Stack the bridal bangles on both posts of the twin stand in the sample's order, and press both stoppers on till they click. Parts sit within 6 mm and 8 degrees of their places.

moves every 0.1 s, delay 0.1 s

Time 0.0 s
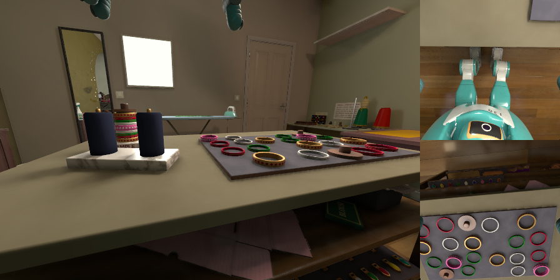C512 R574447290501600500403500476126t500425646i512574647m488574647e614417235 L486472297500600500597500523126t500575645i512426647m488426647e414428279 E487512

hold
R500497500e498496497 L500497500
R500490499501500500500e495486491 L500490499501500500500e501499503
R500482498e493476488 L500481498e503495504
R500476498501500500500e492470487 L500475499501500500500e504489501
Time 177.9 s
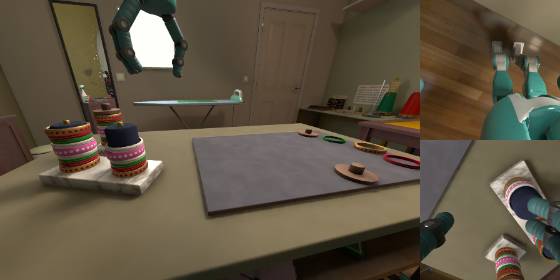C520 R476494325500600500434500424070t500456646i512543646m488543647e550452329 L428476247500600500583500556126t500575645i512426647m488426647e376452205 E466520

R551506518
R551510517
R551512517
R550514517501500500500
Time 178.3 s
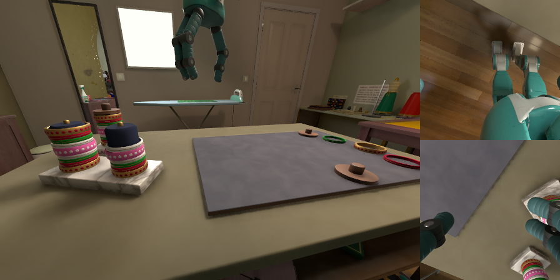C520 R499498333500600500435500424070t500456646i512543646m488543647e573454326 L428476247500600500583500556126t500575645i512426647m488426647e376452205 E466520

R550516517e547498482
R549517517e544495478
R549517517
R549517517
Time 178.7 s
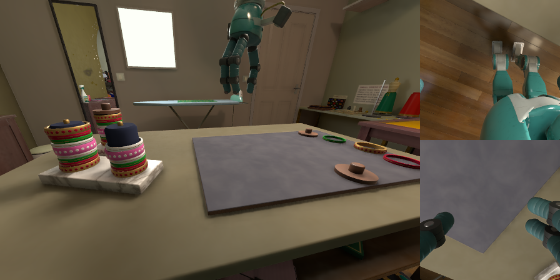C520 R520504340499600500435500424070t500456646i512543646m488543647e592452317 L428475247500600500583500556126t500575645i512426647m488426647e376452205 E466520

R549519517
R548519517
R548519517
R549519517
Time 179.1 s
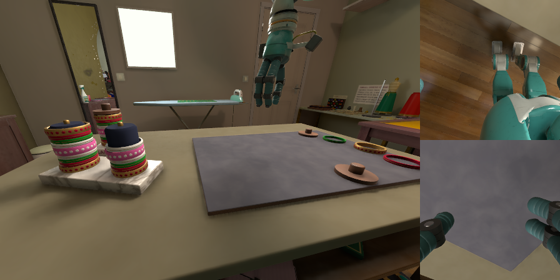C520 R541513347500600499435499424070t500456646i512543646m488543647e605450306 L428476247500600500583500556126t500575645i512426647m488426647e376452205 E466520

R549519517501500500500
R549519518
R549519518501500499500
R549518517
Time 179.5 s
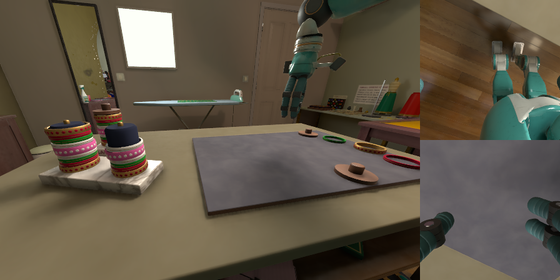C520 R563522355500600500435500424070t500456646i512543646m488543647e610447298 L428476247500600500583500556126t500575645i512426647m488426647e376452205 E466520

R548518517
R549517518501501500500
R550517518
R550516518
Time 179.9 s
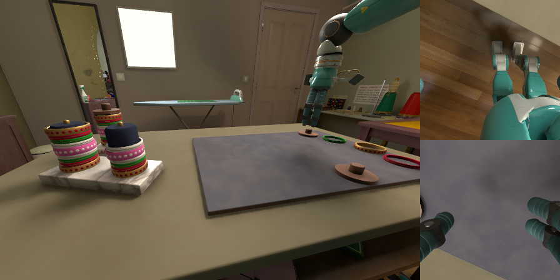C520 R584529362500600500434500425070t500456646i512543646m488543647e612446296 L428476247500600500583500556126t500575645i512426647m488426647e376452205 E466520

R550515518
R549513517
R547511516
R537508513501500499500
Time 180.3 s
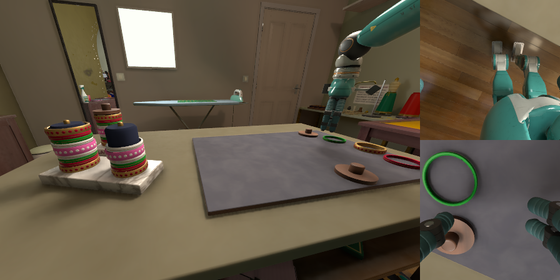C520 R605535369499600499434499425070t500456646i512543646m488543647e611449299 L428476247500600500583500556126t500575645i512426647m488426647e376452205 E466520

R526505509
R513502505
R504500502
hold
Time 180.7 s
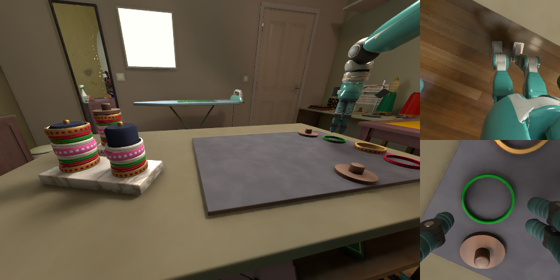C520 R613537372500600500434500425070t500456646i512543646m488543647e610451301 L428476247500600500583500556126t500575645i512426647m488426647e376452205 E466520

hold
hold
hold
R499500500
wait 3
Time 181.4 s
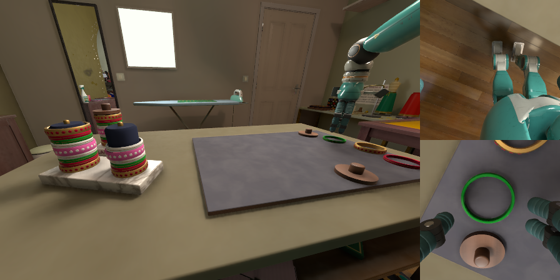C520 R612537372500600500434500425070t500456646i512543646m488543647e610451301 L428476247500600500583500556126t500575645i512426647m488426647e376452205 E466520

R501507501
R502515502
R502520501
R501520500
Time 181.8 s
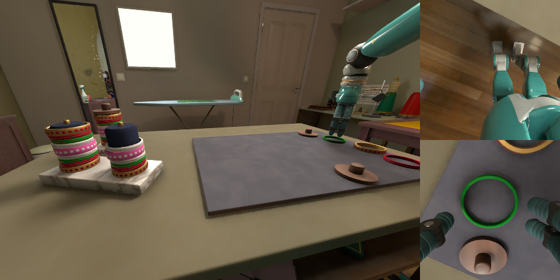C520 R613542372500600500434500425070t500456646i512543646m488543647e609454303 L428476247500600500583500556126t500575645i512426647m488426647e376452205 E466520

R501516500
R501511500
R500506500
hold
